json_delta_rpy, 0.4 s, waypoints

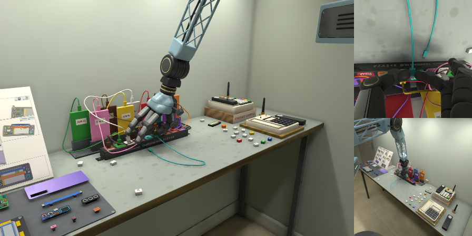R 572 591 870, 5 28 -96, -59 78 20, 7, tips 0 -18 158, 30 95 176, 0 13 160, -30 104 171. Base. Camera -398 589 1231, 95 -8 -29, -9 -100 0

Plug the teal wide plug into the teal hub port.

{"arm": {"position": {"x": -1.0, "y": 2.3, "z": -9.1}, "rotation": {"roll": -3.5, "pitch": -0.6, "yaw": -1.4}, "grip": 0.10, "thumb": {"thumb_x": 0.0, "thumb_y": -4.9, "thumb_z": 0.1}, "index": {"index_x": 0.0, "index_y": 22.0, "index_z": -13.1}, "middle": {"middle_x": 0.0, "middle_y": 7.0, "middle_z": 0.1}, "ring": {"ring_x": 0.0, "ring_y": 11.8, "ring_z": -7.1}}, "base": {"forward": -0.2, "left": 0.0, "turn_left": 0.0}}
